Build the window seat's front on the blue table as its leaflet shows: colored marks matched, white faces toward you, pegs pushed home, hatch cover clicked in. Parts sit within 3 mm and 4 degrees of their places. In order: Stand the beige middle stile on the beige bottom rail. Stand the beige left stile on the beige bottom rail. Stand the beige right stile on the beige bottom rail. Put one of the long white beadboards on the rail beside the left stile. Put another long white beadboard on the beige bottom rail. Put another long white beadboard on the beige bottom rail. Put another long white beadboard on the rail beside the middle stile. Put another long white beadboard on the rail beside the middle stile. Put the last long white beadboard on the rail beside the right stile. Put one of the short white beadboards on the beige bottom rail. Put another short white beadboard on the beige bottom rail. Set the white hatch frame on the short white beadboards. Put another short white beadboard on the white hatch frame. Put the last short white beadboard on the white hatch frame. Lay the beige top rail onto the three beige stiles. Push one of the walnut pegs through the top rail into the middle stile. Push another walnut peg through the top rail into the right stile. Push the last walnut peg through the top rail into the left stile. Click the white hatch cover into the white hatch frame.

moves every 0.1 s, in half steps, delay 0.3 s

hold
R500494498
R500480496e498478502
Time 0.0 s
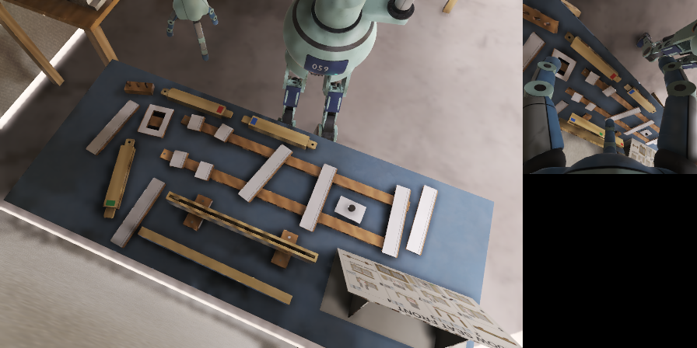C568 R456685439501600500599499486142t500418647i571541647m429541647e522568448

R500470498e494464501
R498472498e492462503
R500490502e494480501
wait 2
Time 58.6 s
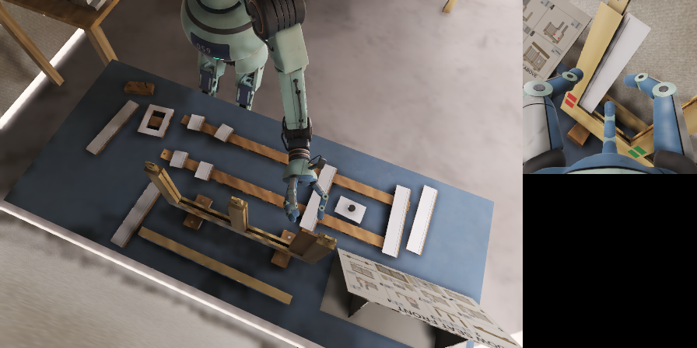C568 R530705307498502400400499502061t500449647i528516647m472516646e509624398

R510516517543486474500
R514518521549486469500
R516520524552488467500
R516524526555492469500
R516526526557496472500
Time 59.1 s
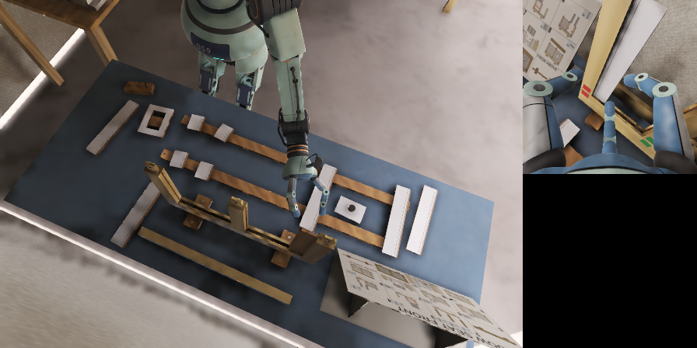C568 R532709310509524403401514495061t500449647i528516647m472516646e506614399

R519526526559498476500
R521528526560500484500
R521528526559498496500
R521530528556494506500
R523532530555494510500
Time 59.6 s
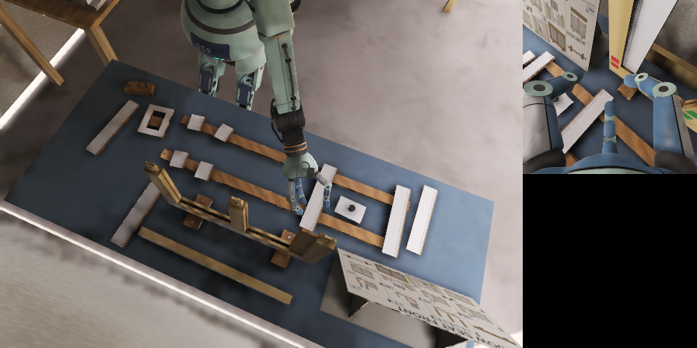C568 R537717319526564427409541504061t500449647i528516647m472516646e499601402

R527532531555496512500
R529534531553504515500
R527536533548514521500
R523540530540518526500
R519542526531516527500
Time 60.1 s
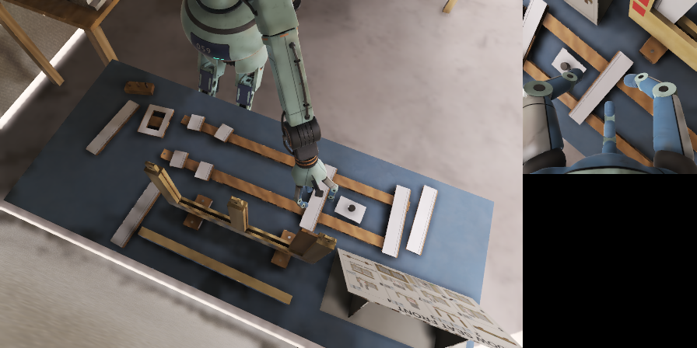C568 R543726328523593470407530522061t500449647i528516647m472516646e500606400

R511542515518510518500
R503538506
R500522502
hold
hold
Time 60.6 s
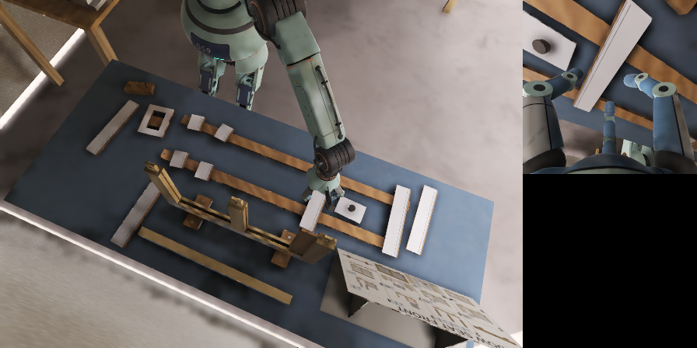C568 R547737336500600501408500540061t500449647i528516647m472516646e510627398

hold
Rt500495500i498499500m502499500
hold
hold
hold
hold
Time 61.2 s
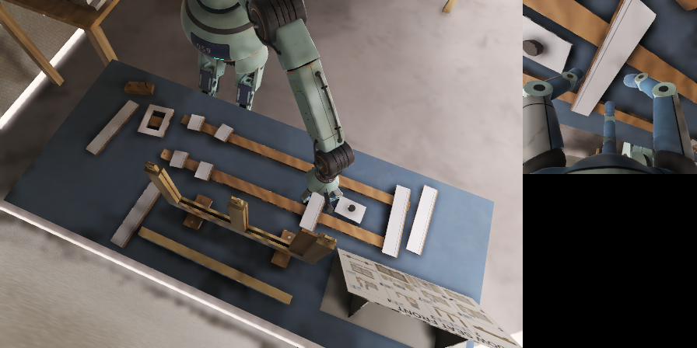C568 R547740336500600501408500540061t500448647i528516647m472516646e511629398

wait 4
R498526500500500502500
R498550498
R498550498500500502500
R498538498
R500520500
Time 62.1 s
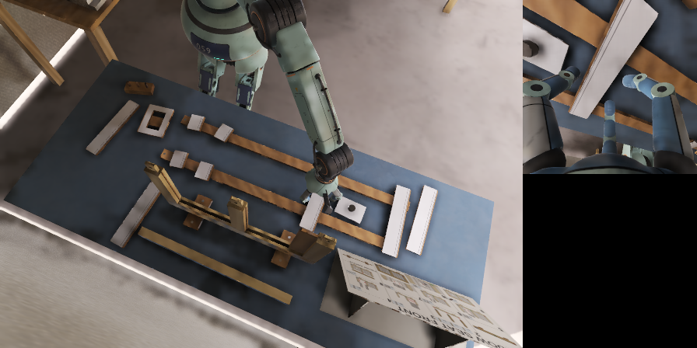C568 R547743336499600501408499540062t500444647i526515647m474515646e511631398

R500510500
hold
R500500500
Rt500512500
hold
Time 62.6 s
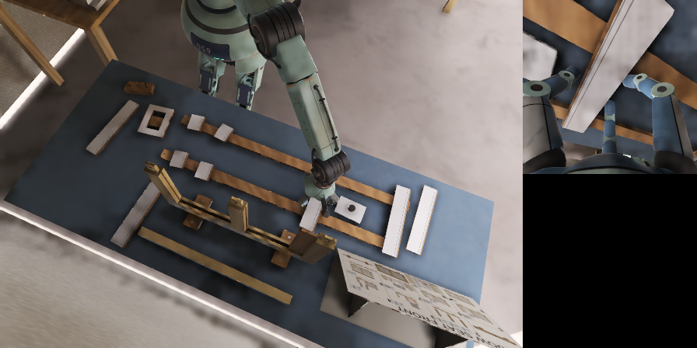C568 R547751335499600501408498540062t500444647i526515647m474515646e512639397

Rt500511500
Rt500510500
Rt500511499
Ri500498499m500498501
Ri500496499m501496501
Ri500493498m501493500
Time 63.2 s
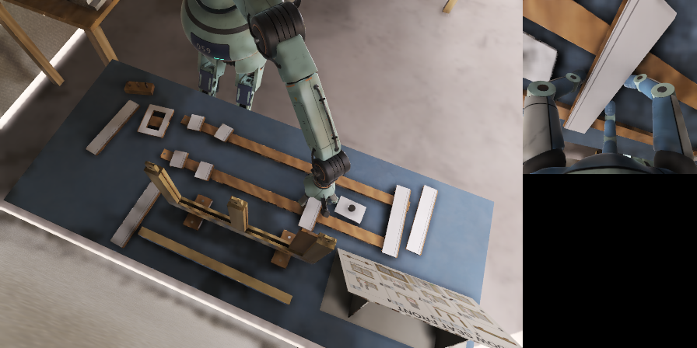C568 R547750335499600501408498540056t500454647i526516647m474516646e512639397

Ri500492498m502491499
hold
hold
R500474500
R498450498501500494500
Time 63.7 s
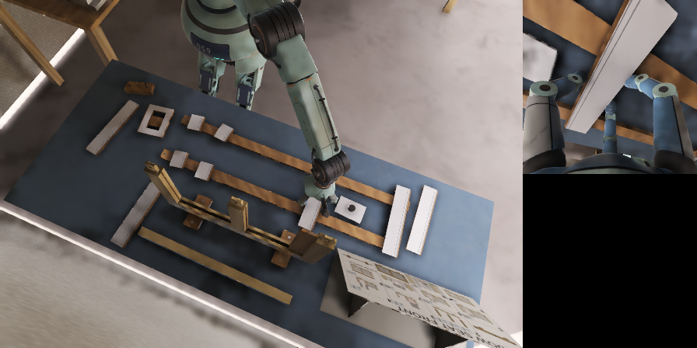C568 R547750336499600501408498540055t500456647i527516646m474516648e512639397

R488442495498498476500
R479444490496498455500
R473446485489500449500
R474454483480504456500
R474456483471508469500
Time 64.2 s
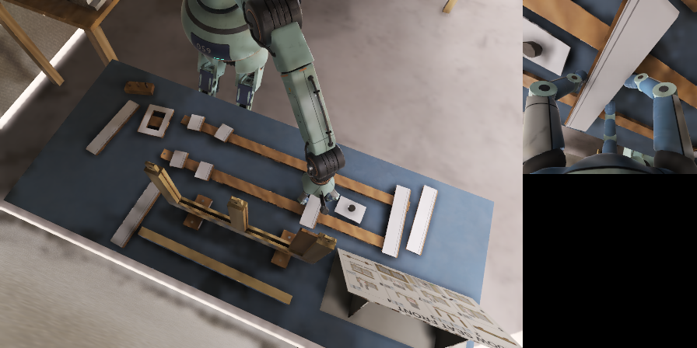C568 R546741335511599500409510539055t500455647i527515646m474515647e508629397

R473456485464512482500
R472448483455516504500
R470440481451518525500
R470436481450518537500
R472434479450518541500
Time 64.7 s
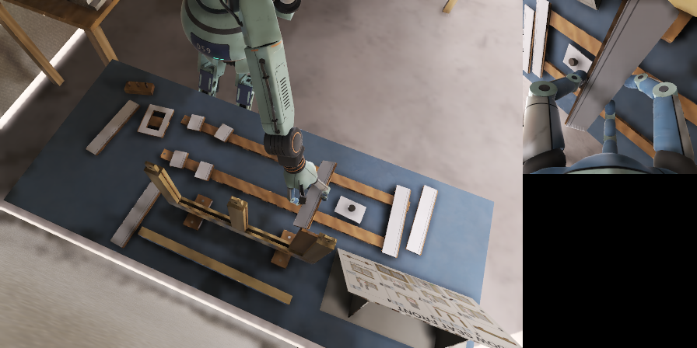C568 R540727330538588474419546536055t500455647i527515646m474515648e494608397

R474440479459518544500
R476448479471520549500
R470460475475524552500
R461466470471528553500
R455468463461526548500
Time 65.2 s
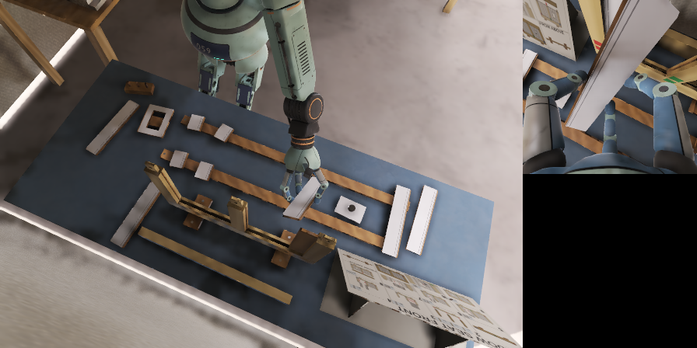C568 R530710322501575434411530533055t500455647i527515646m474515648e500593407

R454470459448520539500
R452474459437510528500
R452484457434500517500
R461502452441494510500
R471520451453492505500
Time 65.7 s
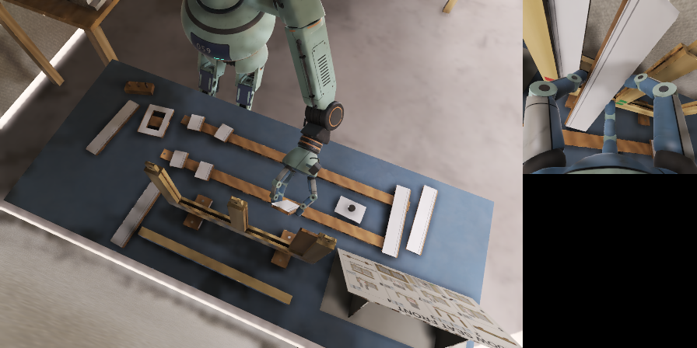C568 R517700313459539418412507547055t500455647i527515646m474515648e510603406

R486530458472494501500
R499530470488496501500
R503518486
hold
R502500498
